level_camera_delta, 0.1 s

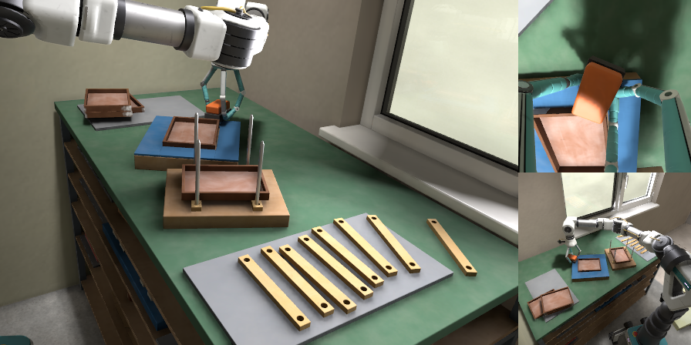R -78 431 1236, -4 100 -3, 84 2 -55, 37, tips 0 -40 198, 8 16 194, -1 18 193. Base. Camera 1290, 4 44 90, 100 -8 0

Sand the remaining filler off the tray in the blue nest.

R502500513499500500485t500534491i485482492m500476496 B500500500
